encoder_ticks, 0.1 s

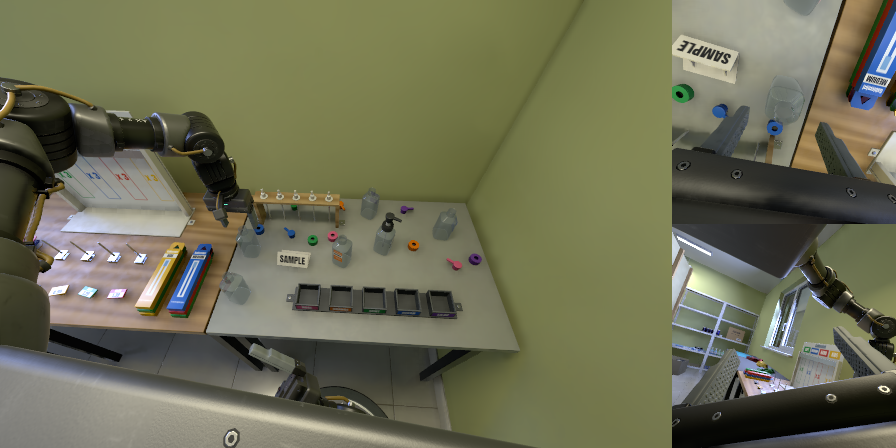R joints -20 3 -49 110 -37 19 -41, 155 172 265, 15 85 50, 78 -41 47, 110. L joints 97 40 -123 89 -62 6 143, 551 365 150, 0 0 -100, -9 100 0, 78. Torso joints 813. Base. Head 9 51. Camera 126 12 724, 63 10 -77, 15 -99 0
1823,2081,1488,3304,1632,2260,1577,110,3156,2504,649,3055,1346,2120,3679,78,813,0,0,2048,2149,2623

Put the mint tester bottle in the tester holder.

1824,2081,1488,3303,1632,2261,1576,110,3148,2503,648,3051,1351,2116,3677,78,813,0,0,2048,2149,2623
